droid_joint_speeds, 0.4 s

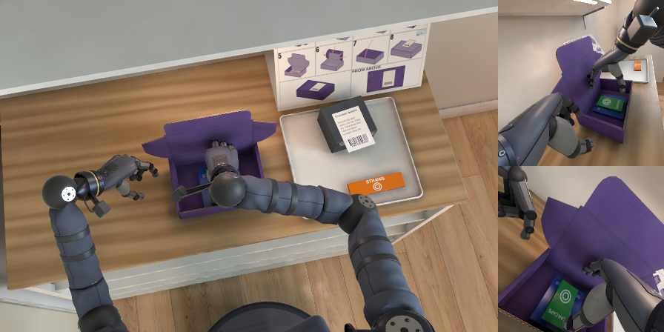R joints 56 11 -62 100 22 -100 66, 551 14 908, 0 0 -100, 100 -5 0, 94, tips 15 -5 124, 21 102 125, 4 105 125, -13 109 121, -28 106 101. L joints 35 21 -2 90 70 -96 -20, 556 183 932, -19 -40 -90, -68 71 -18, 29, tips 15 -17 125, 15 -77 125, 6 -44 74, -10 -40 66, -21 -39 59. Torso joints 664. Base. Camera 152 39 2115, 31 -9 -95, -25 -97 1

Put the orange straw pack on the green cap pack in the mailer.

[-0.01, 0.03, 0.01, 0.03, 0.01, -0.01, -0.01, 0.00, 0.000, 0.012, 0.003, 0.000, -0.009, 0.003, 0.000, -0.011, 0.003, 0.000, -0.013, 0.003, 0.000, -0.008, 0.005, 0.00, 0.00, 0.00, 0.00, 0.00, 0.00, 0.00, 0.70, 0.000, 0.000, 0.000, 0.000, 0.000, 0.000, 0.000, 0.000, 0.000, 0.000, 0.000, 0.000, 0.000, 0.000, 0.000, 0.000, 0.000, 0.000, 0.000]
